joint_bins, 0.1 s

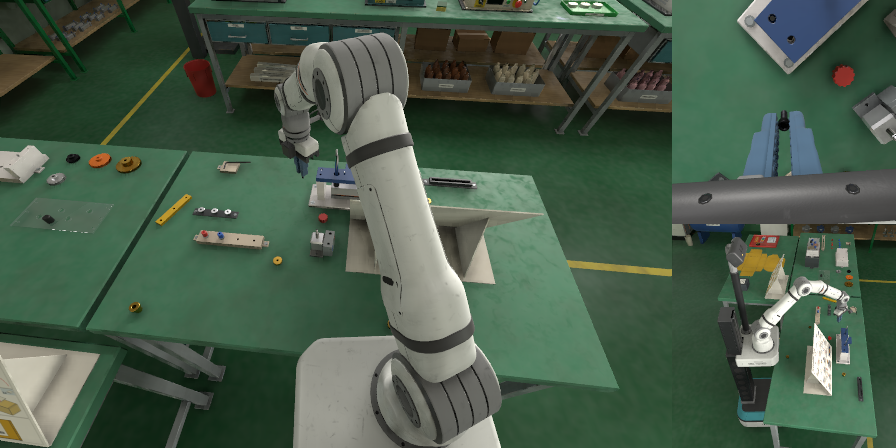R joints -21 43 83 0 53 -112, 640 224 167, 1 0 -100, -73 -68 0, 9. Torso joints 591. Base. Head -2 53. Camera -2 148 764, 60 -2 -80, -4 -100 0

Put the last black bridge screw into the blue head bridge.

132 128 126 128 130 92 0 128 128 128 128 128 128
